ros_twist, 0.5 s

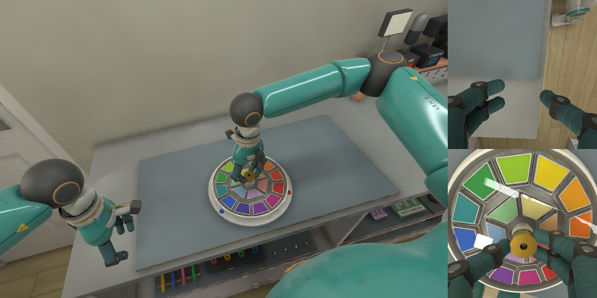R 445 -30 80, 0 -2 -100, 32 -95 2, 22, tips 0 -20 145, 12 20 147, -12 18 147. L 378 314 119, 0 0 -100, -99 14 0, 41, tips 0 30 145, 12 -29 146, -12 -29 146. Base. Camera 117 127 591, 65 -19 -73, -37 -93 -9

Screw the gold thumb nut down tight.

right_twist: {linear: {x: -0.001, y: -0.001, z: -0.001}, angular: {x: -0.01, y: 0.00, z: -0.03}}
right_gripper: {position: 0.030}
right_thumb: {thumb_x: 0.000, thumb_y: -0.034, thumb_z: 0.010}
right_index: {index_x: 0.000, index_y: 0.030, index_z: 0.007}
right_middle: {middle_x: 0.000, middle_y: 0.029, middle_z: 0.007}
left_twist: {linear: {x: 0.000, y: 0.000, z: 0.000}, angular: {x: 0.00, y: 0.00, z: 0.00}}
left_gripper: {position: 0.041}
left_thumb: {thumb_x: 0.000, thumb_y: 0.000, thumb_z: 0.000}
left_index: {index_x: 0.000, index_y: 0.000, index_z: 0.000}
left_middle: {middle_x: 0.000, middle_y: 0.000, middle_z: 0.000}
cmd_vel: {linear: {x: 0.000, y: 0.000}, angular: {z: 0.000}}
